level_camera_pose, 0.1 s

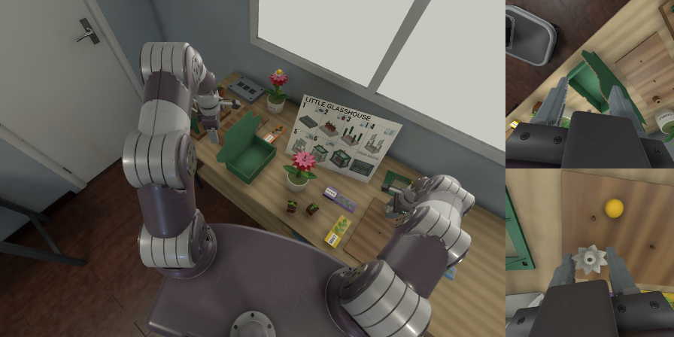R 584 923 323, 0 100 0, -38 0 -93, 46. L -142 677 543, 0 100 -1, 2 1 100, 60. Base. Camera 1794, 0 87 50, 100 0 0
R646731331500600500462500407046 L464669386500600499502501600060 B500500500

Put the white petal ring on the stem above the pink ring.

R643720332500600500462500407044
